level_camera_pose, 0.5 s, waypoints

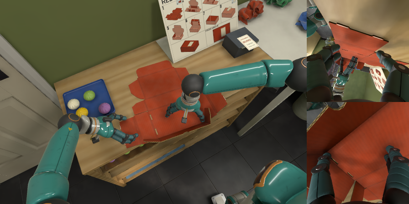R 98 712 318, -1 100 0, -97 -1 24, 126, tips 0 -75 146, 12 74 147, -12 74 146. L -137 695 263, 66 72 21, -48 18 86, 87, tips 0 55 145, 12 -50 146, -12 -50 147. Base. Camera 1531, -4 88 48, 100 5 0
R525678329499600500403499524126t500500500i500500500m500500500 L466674316566572521452518586087t500500500i500500500m500500500 B500500500

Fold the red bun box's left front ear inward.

R525678330t500501500i500499500 L462677321563578498469528591083t500496500
